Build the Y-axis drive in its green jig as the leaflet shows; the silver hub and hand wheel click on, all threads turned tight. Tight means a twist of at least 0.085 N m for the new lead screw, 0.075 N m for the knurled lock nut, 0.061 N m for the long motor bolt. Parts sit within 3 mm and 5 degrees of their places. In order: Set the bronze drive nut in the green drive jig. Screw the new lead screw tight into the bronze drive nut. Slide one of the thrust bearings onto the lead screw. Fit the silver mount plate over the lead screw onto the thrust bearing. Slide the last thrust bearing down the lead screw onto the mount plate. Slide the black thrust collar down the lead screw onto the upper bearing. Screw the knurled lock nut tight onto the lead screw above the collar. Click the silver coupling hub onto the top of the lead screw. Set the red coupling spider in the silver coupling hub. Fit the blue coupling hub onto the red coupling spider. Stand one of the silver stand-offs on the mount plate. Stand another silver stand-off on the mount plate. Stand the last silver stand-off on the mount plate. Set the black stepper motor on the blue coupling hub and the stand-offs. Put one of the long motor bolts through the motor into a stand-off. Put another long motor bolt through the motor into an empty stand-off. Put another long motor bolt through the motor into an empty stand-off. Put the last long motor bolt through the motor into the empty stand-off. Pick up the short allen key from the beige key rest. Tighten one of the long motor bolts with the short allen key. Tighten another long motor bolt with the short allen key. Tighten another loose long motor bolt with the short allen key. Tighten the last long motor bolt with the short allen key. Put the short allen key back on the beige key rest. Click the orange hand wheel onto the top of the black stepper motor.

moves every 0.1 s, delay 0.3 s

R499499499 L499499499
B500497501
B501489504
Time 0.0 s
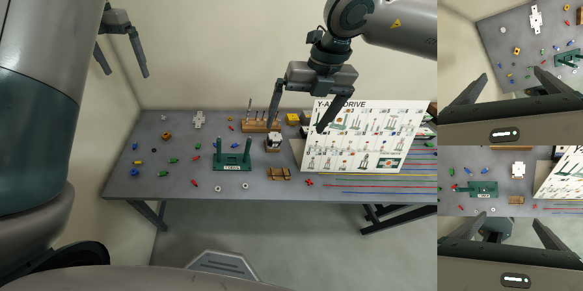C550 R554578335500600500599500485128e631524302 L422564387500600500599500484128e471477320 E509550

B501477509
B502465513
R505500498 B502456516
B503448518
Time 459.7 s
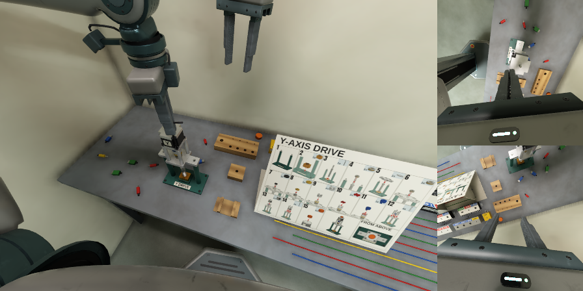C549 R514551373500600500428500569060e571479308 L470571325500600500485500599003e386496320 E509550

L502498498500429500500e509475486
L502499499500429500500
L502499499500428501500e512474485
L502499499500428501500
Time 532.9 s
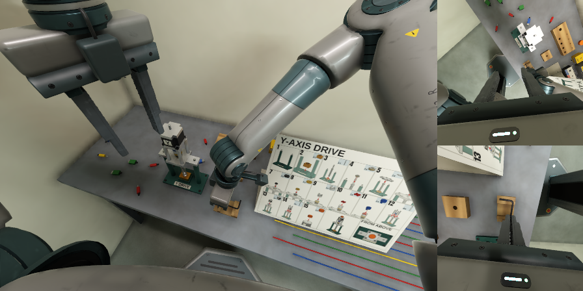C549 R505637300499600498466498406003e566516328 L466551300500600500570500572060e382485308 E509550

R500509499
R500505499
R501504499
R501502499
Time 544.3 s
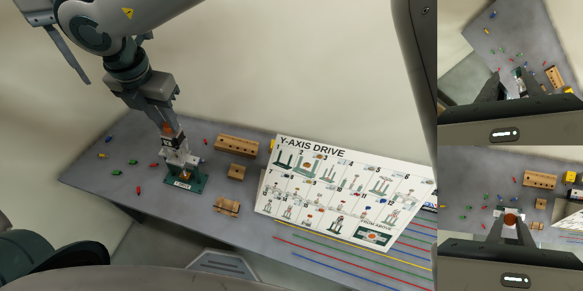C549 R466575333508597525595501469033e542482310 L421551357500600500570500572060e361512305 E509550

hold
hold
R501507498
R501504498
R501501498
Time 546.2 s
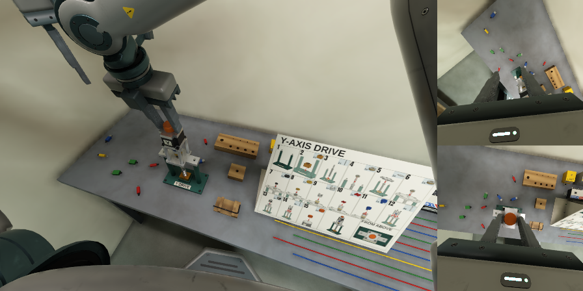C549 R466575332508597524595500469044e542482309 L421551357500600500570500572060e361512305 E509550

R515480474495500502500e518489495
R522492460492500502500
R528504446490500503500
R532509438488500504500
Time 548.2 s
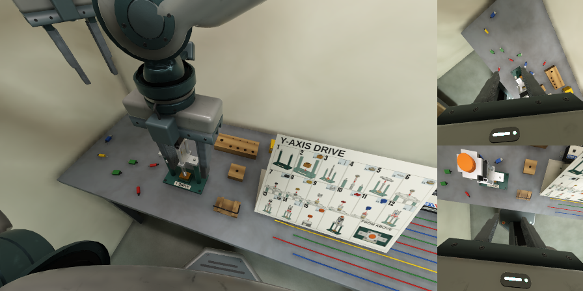C549 R485571296500600500595500469060e565478308 L421551357500600500570500572060e361512305 E509550

hold
hold
hold
hold
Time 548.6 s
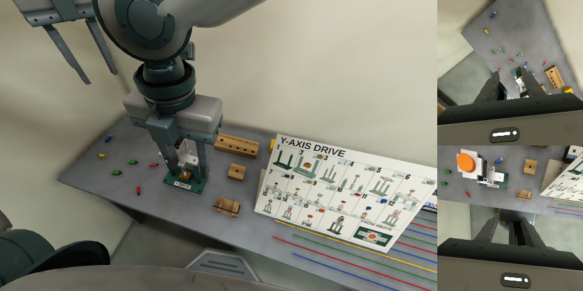C549 R485571296500600500595500469060e565478308 L421551357500600500570500572060e361512305 E509550

done
